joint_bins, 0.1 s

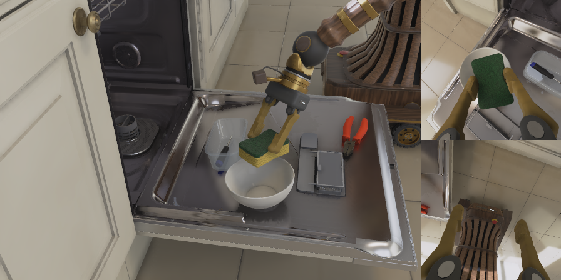R joints 107 7 63 93 106 66 -102, 430 10 328, 0 0 -100, 0 -100 0, 100. L joints 43 75 96 71 40 32 82, 411 687 129, 38 45 -81, 74 -68 -3, 50. Torso joints 20. Camera 337 1472 687, 20 -79 -58, -98 -20 -5

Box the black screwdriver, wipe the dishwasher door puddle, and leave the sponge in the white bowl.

128 128 128 128 128 128 128 255 127 120 125 111 138 119 119 126 128
